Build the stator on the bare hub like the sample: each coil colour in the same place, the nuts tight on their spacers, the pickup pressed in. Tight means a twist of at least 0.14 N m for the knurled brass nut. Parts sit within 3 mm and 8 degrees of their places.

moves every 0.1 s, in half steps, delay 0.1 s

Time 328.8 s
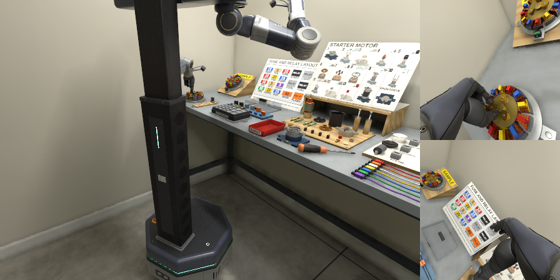C524 R600511576500600500549500587096t515488623i521606624m504606625r487607622l472604602e588510494 L465589658500600507499507400005t515468625i516440625m506456573r490460565l479461559e428565563

Lm500500497r500500497l501499498
Lt500494498m500500497r500499498
Lm500500497r500499498l500499498
Lt500493498
Li500506498r500499498
Lm500500499
L496502500i501506498l500500499
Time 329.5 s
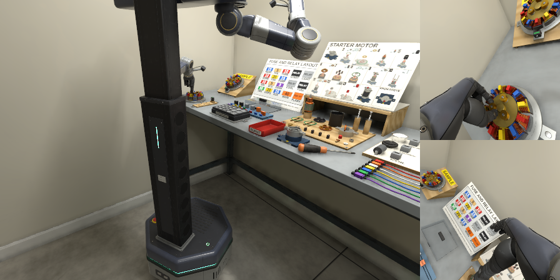C524 R600511576500600500549500587096t515488623i521606624m504606625r487607622l472604602e588510494 L465589658500600507499507400005t515468625i516440626m506456567r490459560l479460554e428565563

Lm500500499
Lt500492498m500500499r500499499
Lt501491498i501507498m500500498l500499499
Lt501490497i501508497m500499498r499499498
Lt501481494i502516494m500500499r499500499
Lt503471488i505527488
L496500500500504500500t504465484i506532484m500500499r500500499
L496500500500514500500l500500499
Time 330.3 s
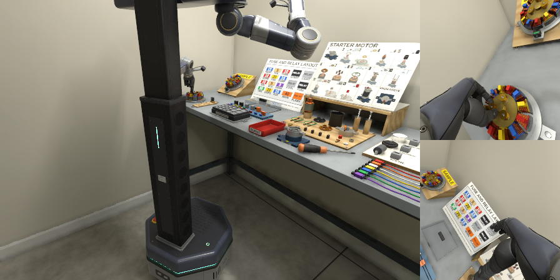C524 R600511576500600500549500587096t515488623i521606624m504606625r487607622l472604602e588510494 L465589658500600507499507400003t516467624i516441625m507456565r489458558l478459552e428565563

L494500501500522500500t503466484
L492500502500524500500m500499499r500499499
L492500502500522500500t501467484i506531483
L492500502502522499500
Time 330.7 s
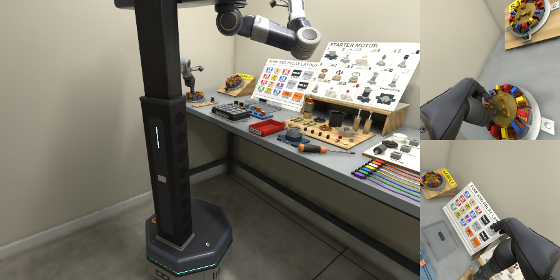C524 R600511576500600500549500587096t515488623i521606624m504606625r487607622l472604602e588510494 L465589658501600506483506402002t519465624i516442625m507455563r490457557l478459551e428565562

L492500502502524499500
L492500502500524500500t497468484r500500499
L492500502500524500500
L492498502500524500500
